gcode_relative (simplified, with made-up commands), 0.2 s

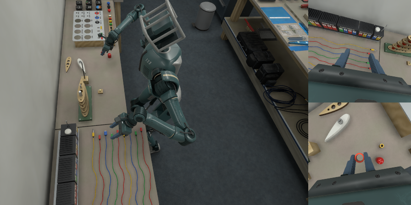R 401 -371 108, 44 -13 -89, -27 -96 0, 25. L 362 439 282, 67 0 -74, 0 -100 0, 57. Base. Camera 346 1002 1357, -18 -55 -81, -98 16 11

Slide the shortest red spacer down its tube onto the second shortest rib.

T1 G91 G1 X13.3 Y42.0 Z21.5 A-0.1 B0.0 C3.7 S16.8
